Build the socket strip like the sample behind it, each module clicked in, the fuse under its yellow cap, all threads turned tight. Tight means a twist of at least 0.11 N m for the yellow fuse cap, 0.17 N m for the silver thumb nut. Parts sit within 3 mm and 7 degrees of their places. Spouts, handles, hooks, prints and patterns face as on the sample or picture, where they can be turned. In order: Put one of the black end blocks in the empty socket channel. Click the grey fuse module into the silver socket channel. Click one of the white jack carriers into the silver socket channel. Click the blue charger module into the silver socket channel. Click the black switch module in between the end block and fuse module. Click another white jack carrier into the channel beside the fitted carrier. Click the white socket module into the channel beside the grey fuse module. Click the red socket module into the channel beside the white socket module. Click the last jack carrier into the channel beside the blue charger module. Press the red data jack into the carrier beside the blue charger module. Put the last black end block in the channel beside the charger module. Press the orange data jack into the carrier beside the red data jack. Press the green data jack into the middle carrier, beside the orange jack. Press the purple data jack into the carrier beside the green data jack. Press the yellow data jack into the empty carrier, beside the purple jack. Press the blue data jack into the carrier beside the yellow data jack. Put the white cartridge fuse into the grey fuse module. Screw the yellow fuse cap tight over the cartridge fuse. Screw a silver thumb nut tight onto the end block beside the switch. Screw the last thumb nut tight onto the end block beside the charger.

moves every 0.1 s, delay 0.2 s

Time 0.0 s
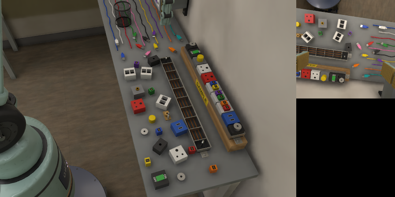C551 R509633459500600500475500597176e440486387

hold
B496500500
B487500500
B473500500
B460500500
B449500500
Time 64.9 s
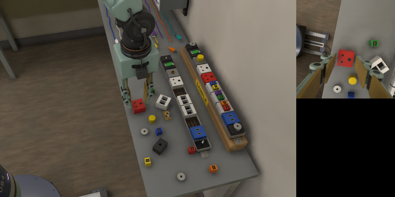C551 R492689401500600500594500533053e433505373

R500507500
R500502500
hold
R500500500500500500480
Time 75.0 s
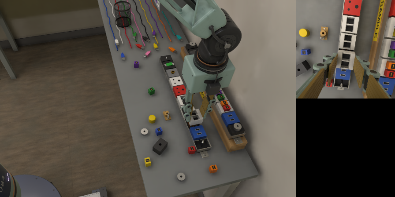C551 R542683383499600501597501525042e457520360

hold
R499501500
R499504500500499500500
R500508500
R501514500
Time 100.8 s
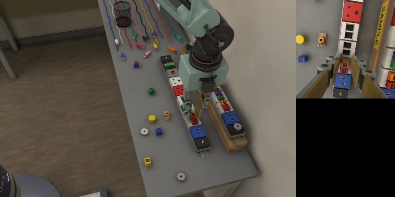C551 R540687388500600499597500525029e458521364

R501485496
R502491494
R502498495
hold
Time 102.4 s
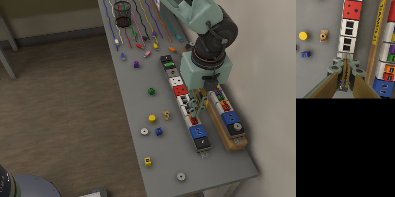C551 R541683385500600500597500525000e456519362

R500512500
R500514500
R500519500
R500522500
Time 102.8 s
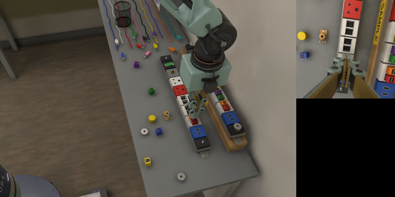C551 R541685385500600500597500525000e457520362

R500522500
R500524500
R500526500
hold
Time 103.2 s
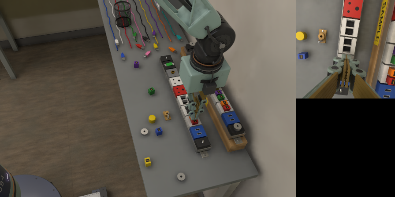C551 R541687385501600499597500525000e458521363

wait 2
R500519500
R500511500
R498500502501499501500
R494490506501498500524
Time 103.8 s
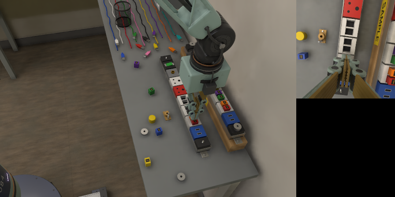C551 R541687385501600499597500525000e458521363

R483488517500496500500
R471491528500494500500
R462500538500491500500
R458502541500490500500
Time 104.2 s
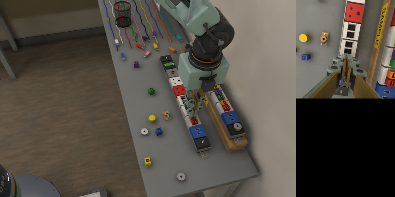C551 R538684388500600500596500528005e455519363

R456504544500490500500
R457509543500490501500
R458510541500490502500
R462509538501491502500
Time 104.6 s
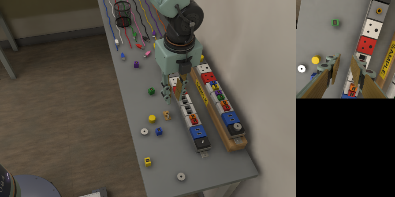C551 R521684405501600500592499540030e446514373

R472506528501494502500
R484504516501496501500
R494502505
hold
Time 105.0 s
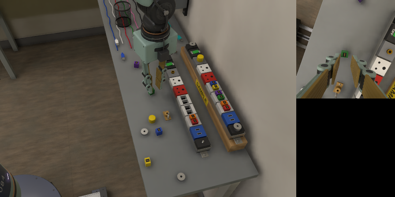C551 R506688420501600499586500551030e439513383

R501500500
hold
hold
R500502499
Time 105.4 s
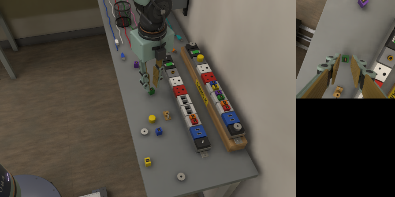C551 R504689421501600499585500552030e439513384

R500504500
R500508500500501500500
R500511500
R500510500
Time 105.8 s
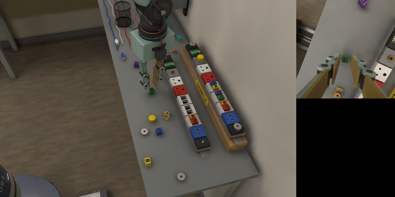C551 R504689421500600500585500552030e439513384

R500506500
R500503500
hold
hold
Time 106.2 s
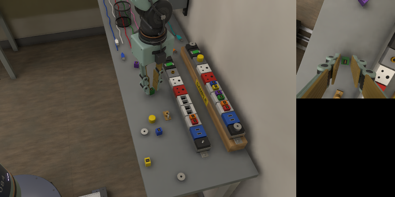C551 R504693421500600500586500551030e441515385

R500499500500500500480
hold
R500500500
hold
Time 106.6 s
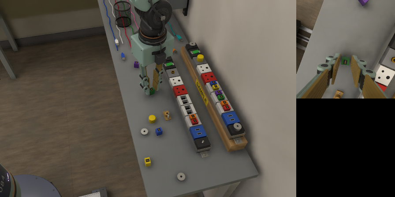C551 R504693421500600500586500552030e441515385

hold
hold
hold
hold
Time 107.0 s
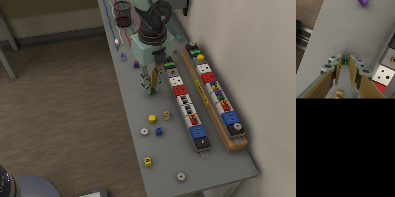C551 R504693421500600500586500552018e441515385

R501495499
R505487496500501500500
R515476487500504500500
R527472478500506501500
R536478470501508501500
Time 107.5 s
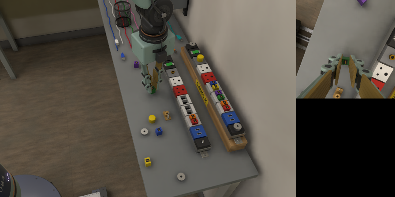C551 R505690420501600500586500551018e440514384

R541490468500510500500
R542498466499510499500
R542500466499510499500
R541501466499510499500
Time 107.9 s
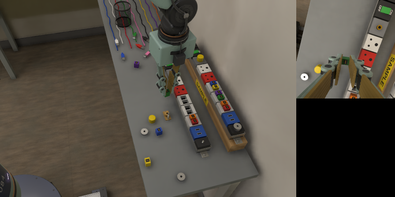C551 R520682408499600501592501540018e444513375

R537503469499509499500
R527504478499506498500
R516504487499504498500
R507503495
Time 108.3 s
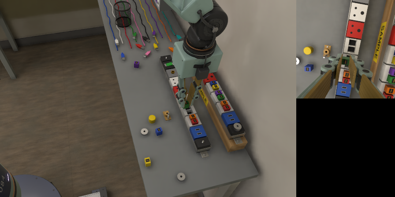C551 R535682397498600501596502528018e453518367

hold
hold
hold
R500503500
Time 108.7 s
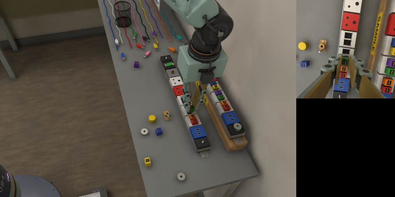C551 R539683393500600500597500525018e456520366

R500505500
R500508500
R500508500
R500506500
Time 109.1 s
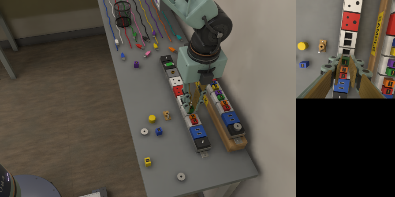C551 R539685393500600500597500525018e456520366

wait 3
R500503500
R500502500
R500501500500500500510
hold
hold
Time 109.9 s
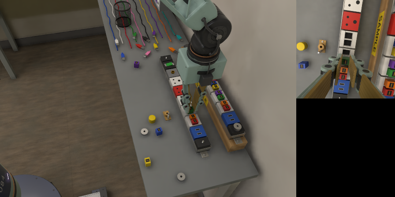C551 R539686393500600500597500525018e456521366

hold
R500498500
R500493500
R500488499
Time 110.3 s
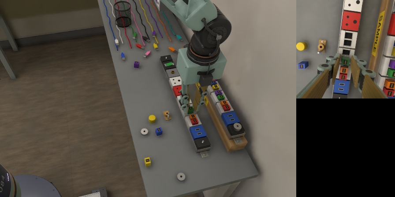C551 R539686393500600500597500525029e457521366

R500490498
R501496498
hold
hold
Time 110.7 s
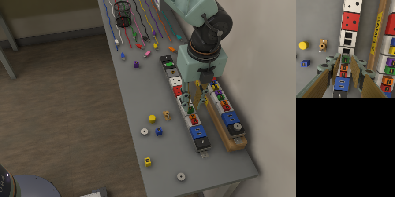C551 R539682393500600500597500525029e455519366

hold
R500500500500500500471
hold
hold
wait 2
